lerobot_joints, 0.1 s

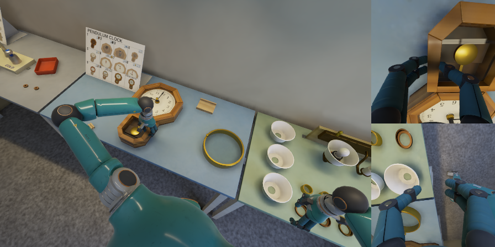R joints 87 111 -45 128 115 -93 -137, 353 -349 202, 0 0 -100, -100 -4 0, 47, tips 0 -33 145, 12 32 146, -12 32 146. L joints 74 103 -58 119 -85 79 132, 402 404 62, -3 5 -100, -8 100 5, 17, tips 0 18 145, 12 -16 146, -12 -16 146. Torso joints 406. Base. Camera 31 13 907, 52 23 -82, 50 -86 7
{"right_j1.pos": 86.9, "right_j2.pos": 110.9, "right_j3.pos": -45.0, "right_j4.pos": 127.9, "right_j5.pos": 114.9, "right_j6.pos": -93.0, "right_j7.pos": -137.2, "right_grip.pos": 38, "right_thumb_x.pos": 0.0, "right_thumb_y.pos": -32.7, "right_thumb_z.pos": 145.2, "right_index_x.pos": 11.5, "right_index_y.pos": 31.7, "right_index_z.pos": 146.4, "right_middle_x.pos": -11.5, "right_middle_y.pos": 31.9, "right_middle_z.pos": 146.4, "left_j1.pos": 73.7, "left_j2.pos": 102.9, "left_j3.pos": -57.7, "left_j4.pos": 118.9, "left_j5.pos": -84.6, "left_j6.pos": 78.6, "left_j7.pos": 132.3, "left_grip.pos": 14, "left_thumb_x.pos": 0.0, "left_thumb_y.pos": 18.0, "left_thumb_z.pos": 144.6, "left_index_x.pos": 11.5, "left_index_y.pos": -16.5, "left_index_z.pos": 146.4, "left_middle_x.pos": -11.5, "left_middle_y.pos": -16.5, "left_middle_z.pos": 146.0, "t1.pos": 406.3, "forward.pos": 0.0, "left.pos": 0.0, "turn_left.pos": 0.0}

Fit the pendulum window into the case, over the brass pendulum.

{"right_j1.pos": 86.9, "right_j2.pos": 110.9, "right_j3.pos": -45.0, "right_j4.pos": 127.9, "right_j5.pos": 114.9, "right_j6.pos": -93.0, "right_j7.pos": -137.2, "right_grip.pos": 38, "right_thumb_x.pos": 0.0, "right_thumb_y.pos": -32.5, "right_thumb_z.pos": 145.2, "right_index_x.pos": 11.5, "right_index_y.pos": 31.5, "right_index_z.pos": 146.4, "right_middle_x.pos": -11.5, "right_middle_y.pos": 32.2, "right_middle_z.pos": 146.4, "left_j1.pos": 72.8, "left_j2.pos": 103.3, "left_j3.pos": -58.1, "left_j4.pos": 120.2, "left_j5.pos": -86.6, "left_j6.pos": 76.6, "left_j7.pos": 133.5, "left_grip.pos": 2, "left_thumb_x.pos": 0.0, "left_thumb_y.pos": -11.6, "left_thumb_z.pos": 128.6, "left_index_x.pos": 11.5, "left_index_y.pos": 8.6, "left_index_z.pos": 135.4, "left_middle_x.pos": -11.5, "left_middle_y.pos": 7.1, "left_middle_z.pos": 135.8, "t1.pos": 406.3, "forward.pos": 0.1, "left.pos": 0.2, "turn_left.pos": 0.0}
